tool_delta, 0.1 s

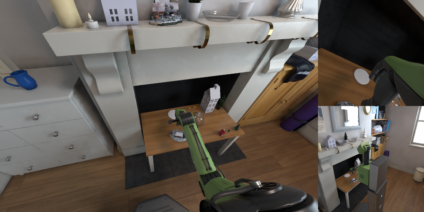R 128 629 497, 0 98 17, 2 -17 98, 54, tips 15 12 124, 21 81 125, 4 81 126, -13 82 121. Base. Head -14 45. Camera 833, 0 70 71, 100 0 0

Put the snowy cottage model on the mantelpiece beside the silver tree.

R488484544510498503499t500500500i500500500m500499500r500500500 B500500500 E500499
